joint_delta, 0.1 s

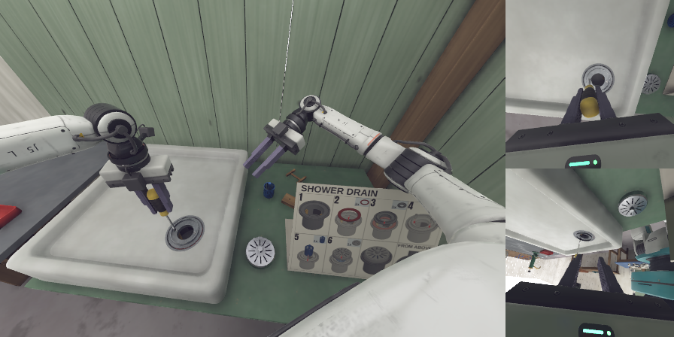R joints 60 49 -50 72 -57 91 98, 499 -194 271, -14 83 -55, -98 -19 -3, 40. L joints 98 20 -101 82 -81 84 45, 509 83 220, 0 1 -100, -27 -96 -1, 29. Torso joints 387. Base. Head -25 42. Camera 145 -35 623, 68 -31 -67, -42 -91 0

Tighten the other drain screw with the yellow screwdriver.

R501499500498500501500500 L489506512509483501231471 B500500500 E501500
